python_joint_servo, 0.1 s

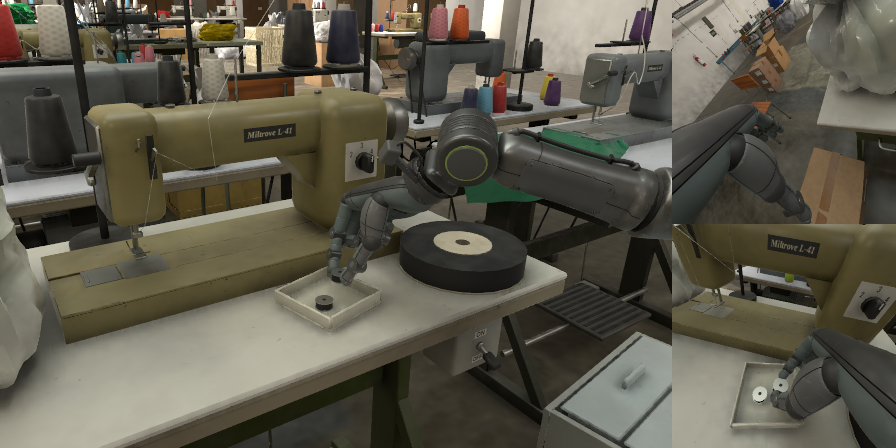R joints -10 17 116 -1 -66 65, 509 -390 52, 32 28 -90, 65 -76 -1, 10, tips 19 35 148, 19 74 150, 7 52 77, -12 50 69, -25 49 63. L joints 33 13 98 10 -93 11, 729 266 227, 0 0 -100, -100 0 0, 114, tips 18 13 147, 25 -124 148, 5 -124 149, -15 -125 145, -33 -123 122. Torso joints 845. Camera 372 301 403, 19 -91 -37, -98 -21 1
right.servo_j([-0.167, 0.297, 2.019, -0.015, -1.146, 1.130])
right.gripper.move(0.010)
right.move_thumb(0.019, 0.035, 0.148)
right.move_index(0.019, 0.074, 0.150)
right.move_middle(0.007, 0.052, 0.077)
right.move_ring(-0.012, 0.050, 0.069)
right.move_little(-0.025, 0.049, 0.063)
left.servo_j([0.583, 0.234, 1.702, 0.171, -1.616, 0.186])
left.gripper.move(0.114)
left.move_thumb(0.018, 0.013, 0.147)
left.move_index(0.025, -0.124, 0.148)
left.move_middle(0.005, -0.124, 0.149)
left.move_ring(-0.015, -0.125, 0.145)
left.move_little(-0.033, -0.123, 0.122)
torso.move(0.845)

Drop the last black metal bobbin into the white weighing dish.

right.servo_j([-0.158, 0.291, 2.006, -0.022, -1.140, 1.129])
right.gripper.move(0.000)
right.move_thumb(0.019, 0.039, 0.147)
right.move_index(0.019, 0.069, 0.148)
right.move_middle(0.007, 0.052, 0.079)
right.move_ring(-0.012, 0.049, 0.071)
